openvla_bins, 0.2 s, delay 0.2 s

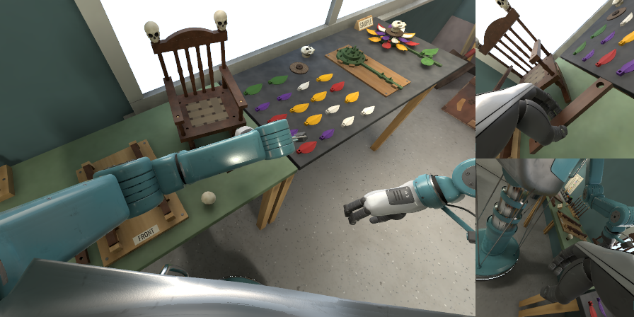R 302 144 531, -1 54 84, -100 -9 4, 35, tips 15 22 125, 24 72 126, 7 71 126. L 30 -12 653, 1 54 84, 55 70 -45, 21, tips 15 -27 124, 24 -63 125, 6 -63 125. Base. Camera 1399, 0 -55 -84

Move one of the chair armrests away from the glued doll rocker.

128 128 128 128 128 128 92 128 128 128 128 128 128 128 128 128 128 131 133 128 128 128 17 128 128 128 128 128 128 128 128 128 128 128 128
